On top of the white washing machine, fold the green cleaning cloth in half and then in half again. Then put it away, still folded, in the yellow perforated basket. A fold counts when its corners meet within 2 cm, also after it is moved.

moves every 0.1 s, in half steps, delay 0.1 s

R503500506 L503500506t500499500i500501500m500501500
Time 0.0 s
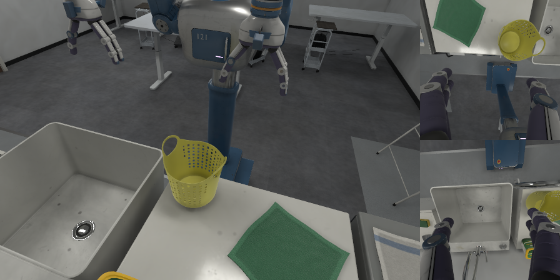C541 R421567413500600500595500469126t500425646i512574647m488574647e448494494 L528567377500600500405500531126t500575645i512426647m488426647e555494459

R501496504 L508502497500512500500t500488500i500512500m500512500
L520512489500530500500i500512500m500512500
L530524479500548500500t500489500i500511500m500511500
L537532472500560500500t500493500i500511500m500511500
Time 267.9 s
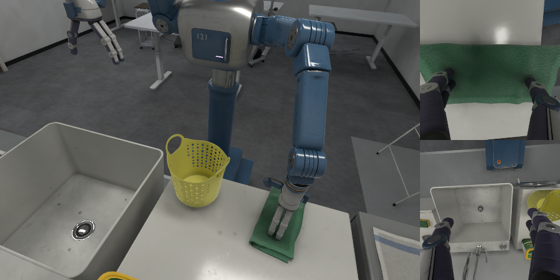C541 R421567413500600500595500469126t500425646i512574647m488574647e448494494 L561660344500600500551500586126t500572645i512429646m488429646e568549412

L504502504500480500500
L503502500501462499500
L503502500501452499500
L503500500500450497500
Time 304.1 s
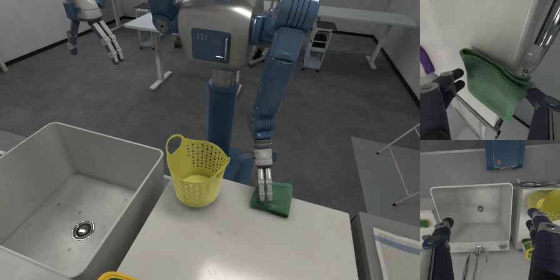C541 R421567413500600500595500469126t500425646i512574647m488574647e448494494 L552659365511578439523558578091t500555646i512446647m488446647e556533418

L501480499
L503480500
L501480499
L501482499
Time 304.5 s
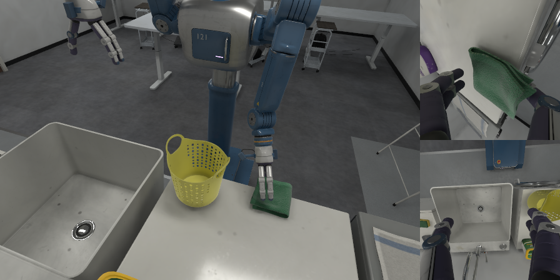C541 R421567413500600500595500469126t500425646i512574647m488574647e448494494 L551655365511578439523558578091t500555646i512446647m488446647e557530420

L501482496
L501482496
L501488499
hold
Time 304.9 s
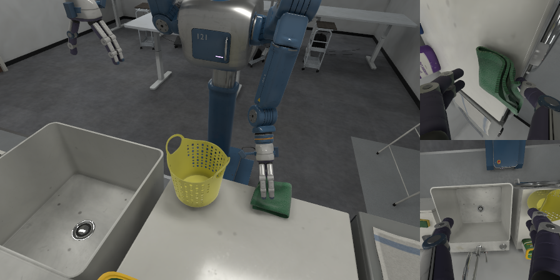C541 R421567413500600500595500469126t500425646i512574647m488574647e448494494 L551652363511578439523558578091t500555646i512446647m488446647e558527421

hold
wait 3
L504500504
hold
L506500503
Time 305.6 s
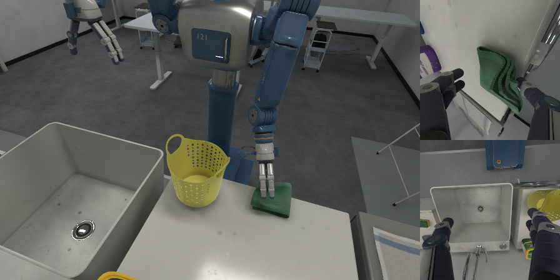C541 R421567413500600500595500469126t500425646i512574647m488574647e448494494 L551651363511578439523558578091t500555646i512446647m488446647e558526421

L504500504
hold
hold
hold
hold
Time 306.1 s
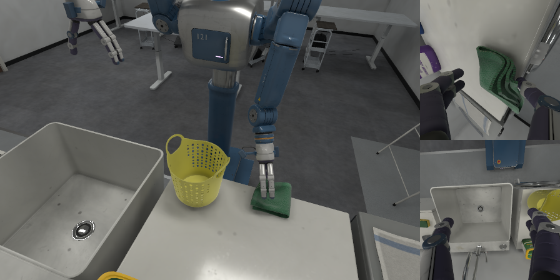C541 R421567413500600500595500469126t500425646i512574647m488574647e448494494 L551651363511578439523558578091t500555646i512446647m488446647e558526421

hold
L506500506t500496500i500502500m500502500
L504502507t500494500i500505500m500504500
L506502508
L506502508i500505500m500504500
L506502508i500505500m500504500
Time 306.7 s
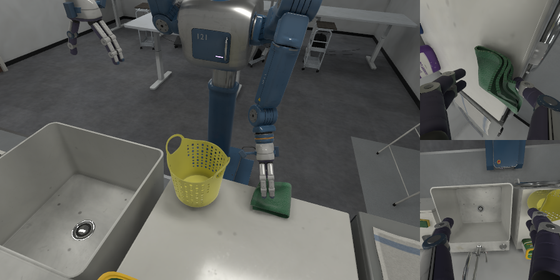C541 R421567413500600500595500469126t500425646i512574647m488574647e448494494 L551652364511578439523558578082t500550646i512450647m488450647e558527421

L503502508t500499500i500505500m500504500
L503502508t500503500i500505500m500505500
L506502508i500505500m500505500
L506502508i500505500m500505500
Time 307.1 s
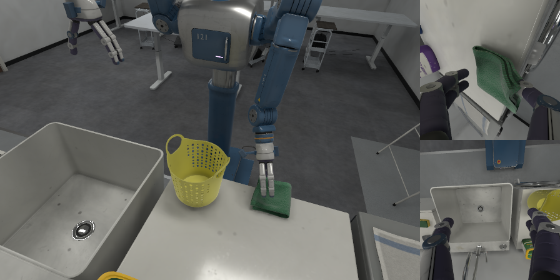C541 R421567413500600500595500469126t500425646i512574647m488574647e448494494 L551653365511578439523558578078t500550646i512456647m488455647e558527421

L506502508i500505500m500505500
L504502510i500505500m500505500
L504502510i500505500m500505500
Li500505500m500505500
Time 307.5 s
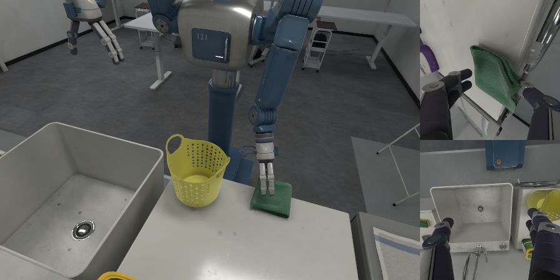C541 R421567413500600500595500469126t500425646i512574647m488574647e448494494 L552653366511578439523558578074t500552646i512462647m488460647e558527421

L504500507i500505500m500505500
L506502508i500505500m500505500
L506502508i500505500m500505500
L504502507i500505500m500505500
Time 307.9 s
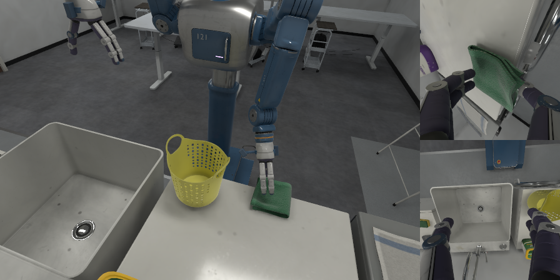C541 R421567413500600500595500469126t500425646i512574647m488574647e448494494 L552654367511578439523558578068t500552646i512467647m488466647e558528421

L504502507i500505500m500505500
L503502508i500505500m500506500
L504500510i500505500m500506500
L506502508i500505500m500506500
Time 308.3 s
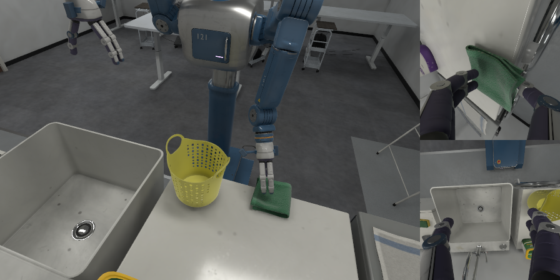C541 R421567413500600500595500469126t500425646i512574647m488574647e448494494 L552654368511578439523558578062t500552646i512473647m488472647e558528420

L506502508i500505500m500506500
L504502507i500505500m500506500
L504502507i500505500m500506500
L504502510i500505500m500506500
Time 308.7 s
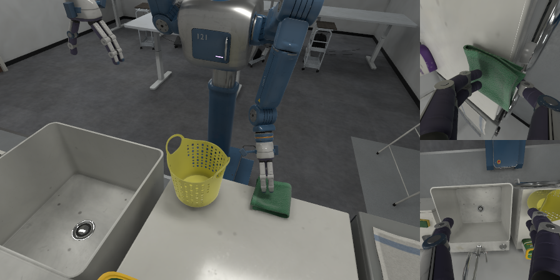C541 R421567413500600500595500469126t500425646i512574647m488574647e448494494 L552655368511578439523558578056t500552646i512479647m488479647e558529420

Li500505500m500506500
L506502508i500505500m500506500
L504502507i500505500m500506500
L504502507i500505500m500506500
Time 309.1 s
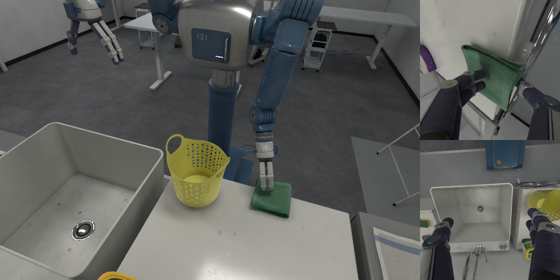C541 R421567413500600500595500469126t500425646i512574647m488574647e448494494 L553656370511578439523558578050t500552646i512484647m488486647e558529420

L504502507i500505500m500506500
L504500507i500506500m500506500
Li500506500m500506500
Li500506500m500506500
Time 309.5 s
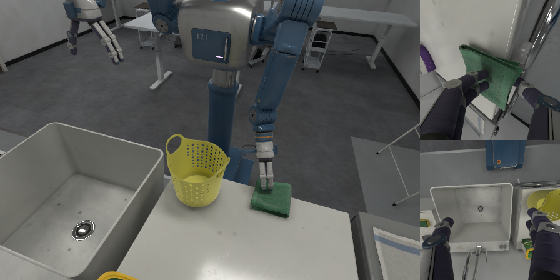C541 R421567413500600500595500469126t500425646i512574647m488574647e448494494 L553656370511578439523558578043t500552646i512491647m488493647e558529420

Li500506500m500506500
Li500506500
Lt500495500i500502499m500502499
Lt500493500i500501499m500502499
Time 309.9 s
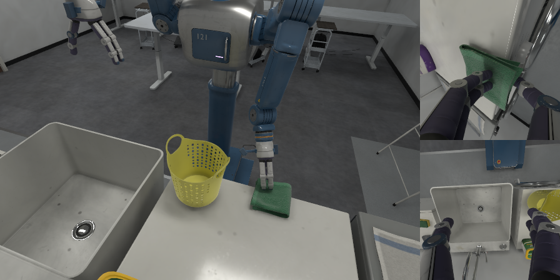C541 R421567413500600500595500469126t500425646i512574647m488574647e448494494 L553656370511578439523558578037t500552646i512497647m488499647e558529420

L506500508t500495500i500489501m500489501
L508502514t500502500i500467503m500467503
L510502516t500506500i500456501m500454501
L507500513t500506500i500464499m500464499
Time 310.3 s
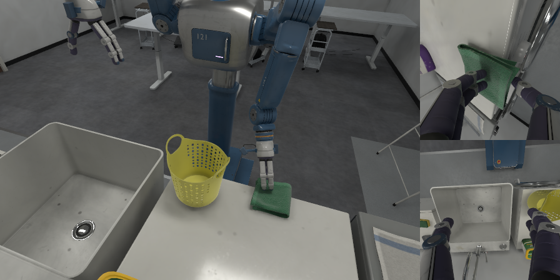C541 R421567413500600500595500469126t500425646i512574647m488574647e448494494 L554656372511578439523558578051t500548646i512479649m488481649e559530419

L506500511i500477497m500475497
L504498510
L506498511
L506498508
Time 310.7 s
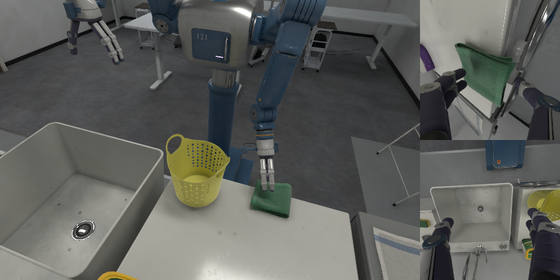C541 R421567413500600500595500469126t500425646i512574647m488574647e448494494 L554656373511578439523558578086t500553646i512449647m488449647e560530419

L504502507
L504508504
L504512504
L503512503
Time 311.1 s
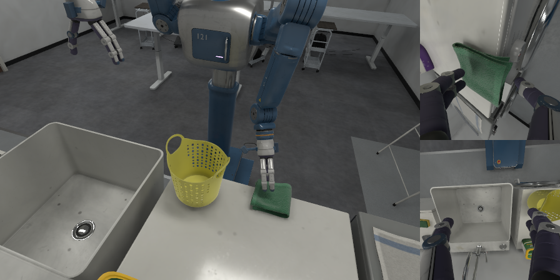C541 R421567413500600500595500469126t500425646i512574647m488574647e448494494 L554657374511578439523558578088t500553646i512448647m488448647e560530419

L503512503
L503514503
L504514504
L503512503
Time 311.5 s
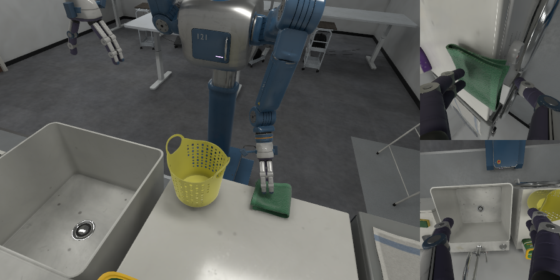C541 R421567413500600500595500469126t500425646i512574647m488574647e448494494 L554660374511578439523558578088t500553646i512448647m488448647e559533418

L503510503
L503506503
L501502496
L497502489
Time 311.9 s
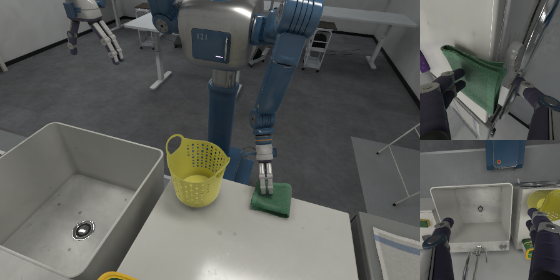C541 R421567412500600500595500469126t500425646i512574647m488574647e448494494 L554662374511578439523558578088t500553646i512448647m488448647e558535417

L496500484
L494498483
L497496483
L497494486
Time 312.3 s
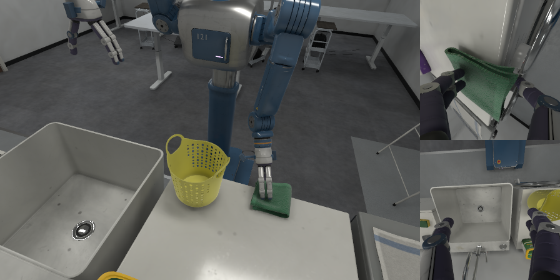C541 R421567413500600500595500469126t500425646i512574647m488574647e448494494 L553663369511578439523558578088t500553646i512448647m488448647e557536417

L499488487
L499482490
L500480494
L501480499
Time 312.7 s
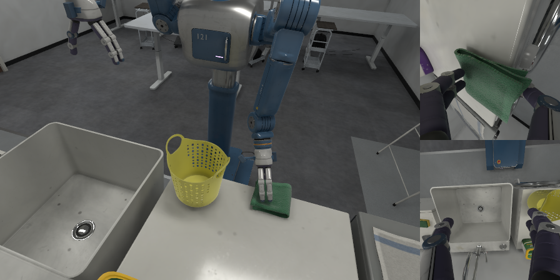C541 R421567413500600500595500469126t500425646i512574647m488574647e448494494 L552660366511578439523558578088t500553646i512448647m488448647e556534417

L503480500
L501478499
L501478499
L500478497
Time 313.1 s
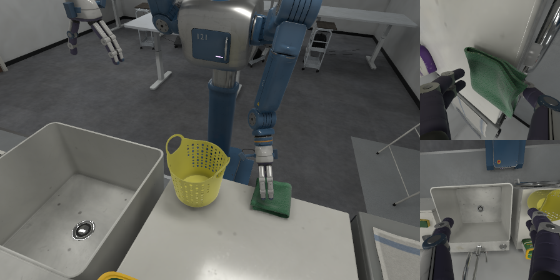C541 R421567413500600500595500469126t500425646i512574647m488574647e448494494 L552656365511578439523558578088t500553646i512448647m488448647e557530419

L501478496
L501478496
L503480497
L501482499
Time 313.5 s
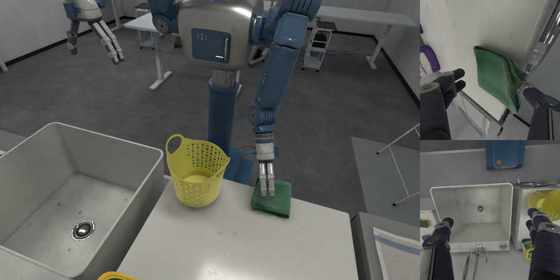C541 R421567413500600500595500469126t500425646i512574647m488574647e448494494 L551652364511578439523558578088t500553646i512448647m488448647e558527421

L501488501
L503494503
hold
hold
hold
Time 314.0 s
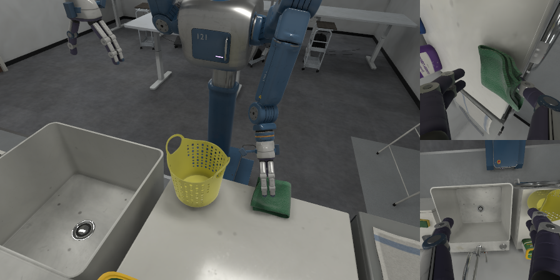C541 R421567413500600500595500469126t500425646i512574647m488574647e448494494 L551650363511578439523558578088t500553646i512448647m488448647e559525422

hold
L503500506t500491500i500506500m500505500
L504502507t500487500i500512500m500511500
L504502510i500512500m500512500
L504502510t500502500i500501500m500499500
L506502508t500499500i500501500m500501500
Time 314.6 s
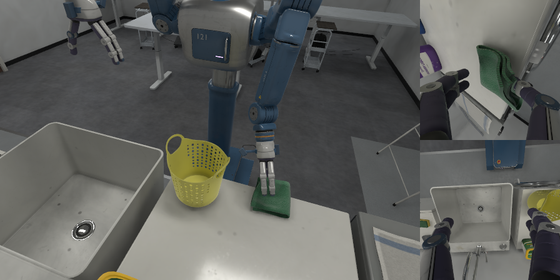C541 R421567413500600500595500469126t500425646i512574647m488574647e448494494 L551650364511578439523558578068t500542646i512457647m488457647e558525422

L506504508t500503500i500503500m500504500
Lt500498500i500504500m500505500
L504502507t500499500i500501500m500500499
L504500507t500494500i500503500m500502500
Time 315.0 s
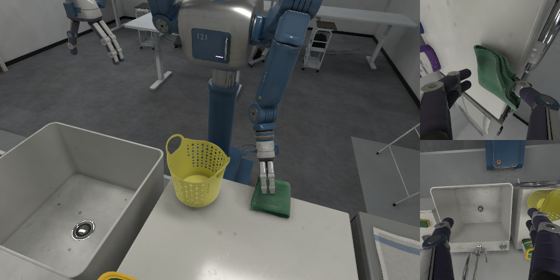C541 R421567413500600500595500469126t500425646i512574647m488574647e448494494 L551651365511578439523558578067t500544646i512460647m488459647e559526422

L504500507t500497500i500501500
Lt500497500i500504500m500504500
Lt500500499i500499500m500501500
Li500499500
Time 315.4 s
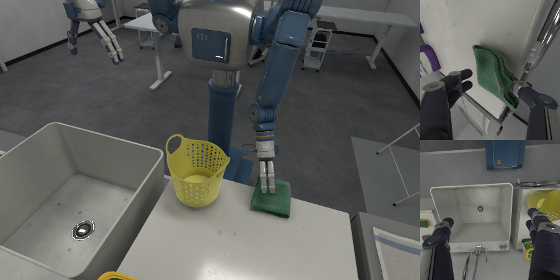C541 R421567413500600500595500469126t500425646i512574647m488574647e448494494 L552651365511578439523558578062t500540646i512462647m488461647e559526422

hold
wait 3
L503502506t500495501i500505500m500505500
L504502507
L504502510t500495500i500505500m500505500
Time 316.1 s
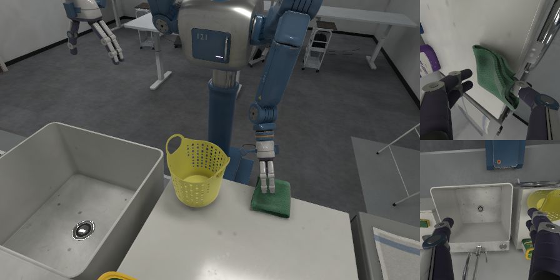C541 R421567413500600500595500469126t500425646i512574647m488574647e448494494 L552651365511578439523558578060t500540645i512462647m488462647e558526422

L506502508t500495500i500505500m500505500
L506504508t500495500i500505500m500505500
L504504507t500495500i500505500m500505500
L503502508t500495500i500505500m500505500
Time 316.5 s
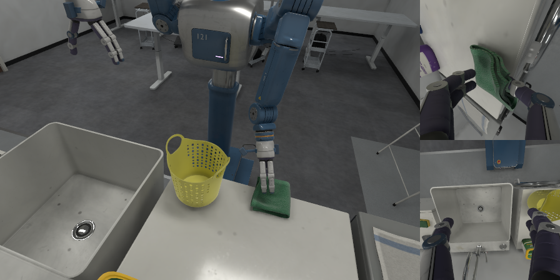C541 R421567413500600500595500469126t500425646i512574647m488574647e448494494 L552652366511578439523558578048t500533646i512468647m488468647e559526421

L503502508t500495500i500505500m500505500
L506502508t500495500i500505500m500505500
L506504508t500495500i500505500m500505500
L506504508t500495500i500505500m500505500
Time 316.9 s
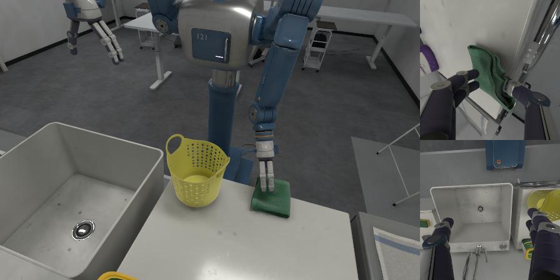C541 R421567413500600500595500469126t500425646i512574647m488574647e448494494 L552653367511578439523558578036t500527646i512474647m488474647e558527421

L504504507t500495500i500505500m500505500
L503502508t500495500i500505500m500505500
L503502508t500495500i500505500m500505500
L506502508t500495500i500505500m500505500
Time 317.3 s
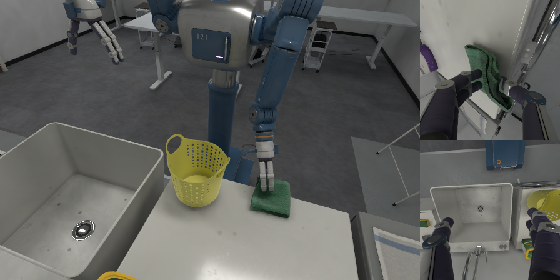C541 R421567412500600500595500469126t500425646i512574647m488574647e448494494 L552654368511578439523558578024t500521646i512479647m488480647e558528421

L506502508t500495500i500505500m500505500
L504502507t500494500i500505500m500505500
L504502507t500494500i500506500m500505500
L504502507t500494500i500506500m500506500
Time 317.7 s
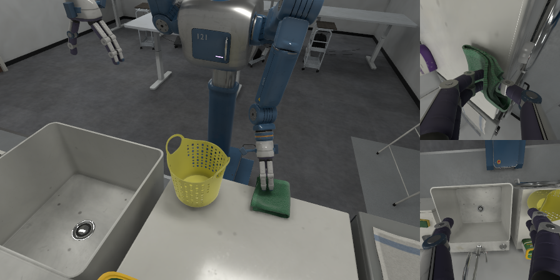C541 R421567413500600500595500469126t500425646i512574647m488574647e448494494 L553654369511578439523558578013t500516646i512485647m488485647e558528420

L504502507t500494500i500506500m500506500
Lt500493499i500507499m500507499
Lt500497499i500508499m500508499
Li500509498m500509498
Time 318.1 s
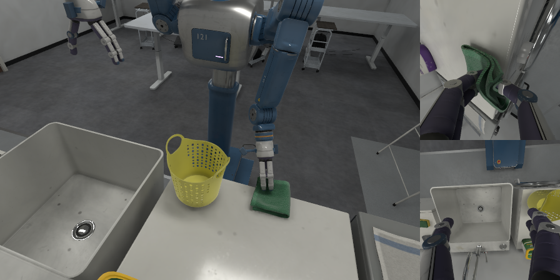C541 R421567413500600500595500469126t500425646i512574647m488574647e448494494 L553655370511578439523558578007t500513647i512488648m488488648e558529420

Lt500493498i500505498m500505498
Lt500488495i500507496m500507496
Lt500484493i500510495m500510495
Lt500483493i500512495m500512495
hold
L501496501
L503484497506500500500
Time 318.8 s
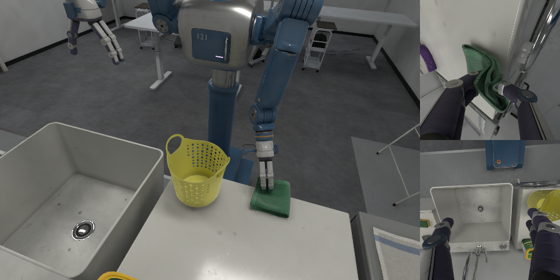C541 R421567413500600500595500469126t500425646i512574647m488574647e448494494 L553655370511578439523558578005t500512647i512490648m488490648e558529420

L501470493511502500500
L501454487520504500500
L501448487523504500500
L499448490523504503500
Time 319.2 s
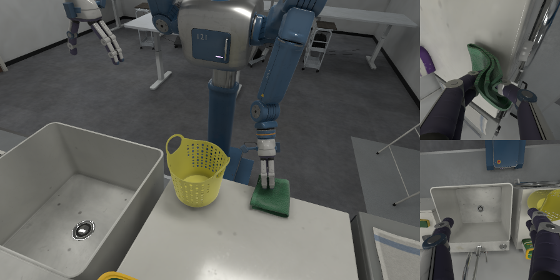C541 R421567412500600500595500469126t500425646i512574647m488574647e448494494 L552650368510583445525551582005t500512647i512490648m488490648e562523423

L497452492520504503500
L499454490517504503500
L499456490516506501500
L499456490516506501500
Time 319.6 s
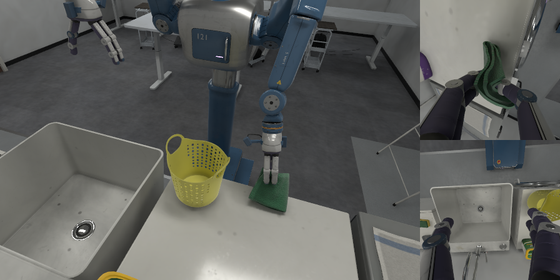C541 R421567413500600500595500469126t500425646i512574647m488574647e448494494 L551639364506590457526540588005t500512647i512490648m488490648e569515429

L497454489514506503500
L493446484511506506500
L492442480510508507500
L489446477510508507500
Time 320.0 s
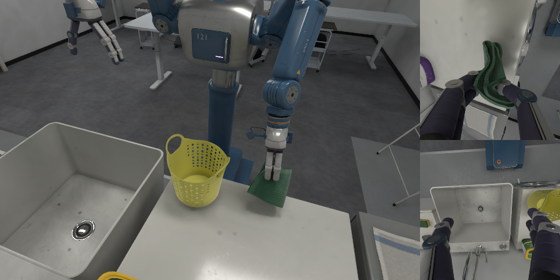C541 R421567412500600500595500469126t500425646i512574647m488574647e448494494 L549628359502594466529532590005t500512647i512490648m488490648e571511433

L489450477508508506500
L489458480507506504500
L490464484506504503500
L493472487506504503500
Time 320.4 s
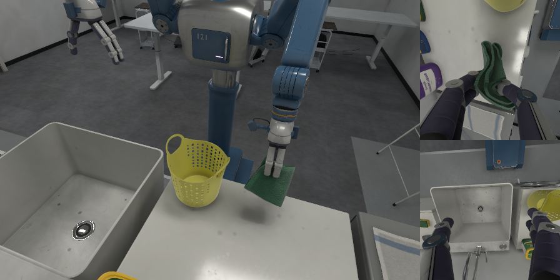C541 R421567413500600500595500469126t500425646i512574647m488574647e448494494 L546618354496596471532528590005t500512647i512490648m488490648e570510435

L497482494
L503492500
hold
hold
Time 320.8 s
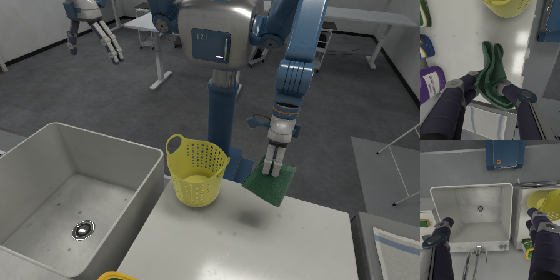C541 R421567413500600500595500469126t500425646i512574647m488574647e448494494 L544614351494596474534527590005t500512647i512490648m488490648e569510435

hold
hold
hold
hold
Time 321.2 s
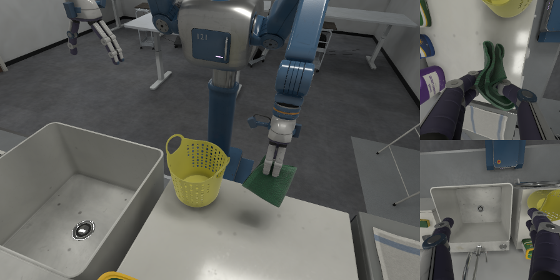C541 R421567413500600500595500469126t500425646i512574647m488574647e448494494 L544615351494596474534527590005t500512647i512490648m488490648e569510435

hold
hold
hold
hold
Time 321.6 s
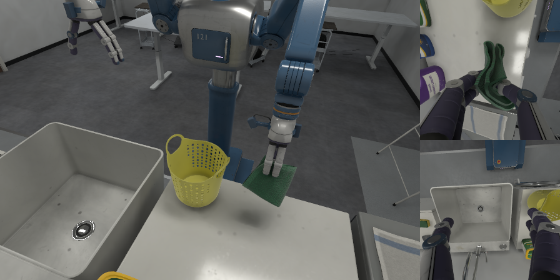C541 R421567413500600500595500469126t500425646i512574647m488574647e448494494 L544615351494596474534527590005t500512647i512490648m488490648e569510435

hold
hold
hold
hold
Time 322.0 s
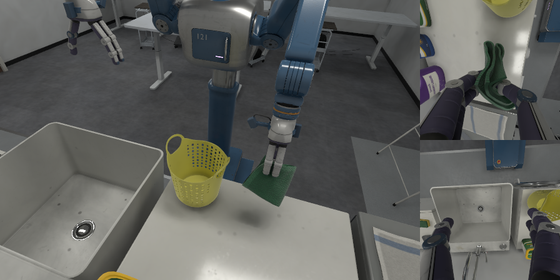C541 R421567413500600500595500469126t500425646i512574647m488574647e448494494 L544615351494596474534527590005t500512647i512490648m488490648e569510435

hold
hold
L496492496499500501500
L486486486
L475480475497498503500
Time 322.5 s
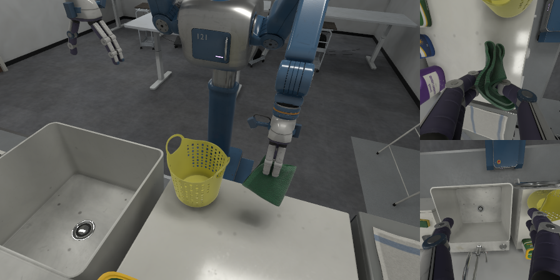C541 R421567413500600500595500469126t500425646i512574647m488574647e448494494 L544614351494596473534527590005t500512647i512490648m488490648e569510434

L465476467499498504500
L452472463497498506500
L442472462496498507500
L432476466496498507500
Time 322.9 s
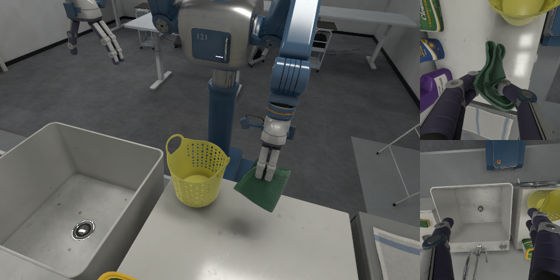C541 R421567412500600500595500469126t500425646i512574647m488574647e448494494 L536610343491596472532529590005t500512647i512490648m488490648e562512432

L428480470496498507500
L422482476494496508500
L419486481493496510500
L418490491493498510500
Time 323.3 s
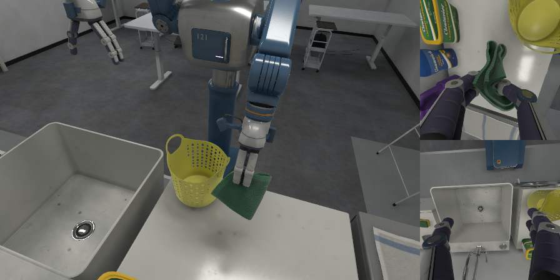C541 R421567412500600500595500469126t500425646i512574647m488574647e448494494 L520606336488594469529533590005t500512647i512490648m488490648e551516430

L421494503496498510500
L425500515497498508500
L431504524499498507500
L442510527500498506500
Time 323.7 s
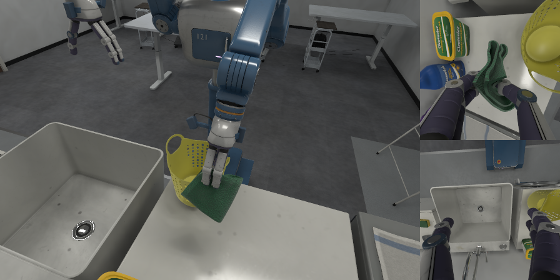C541 R421567412500600500595500469126t500425646i512574647m488574647e448494494 L503605334483593466525537589005t500512647i512490648m488490648e540520431

L449516525
L459518524499500504500
L466518523499500504500
L475514520
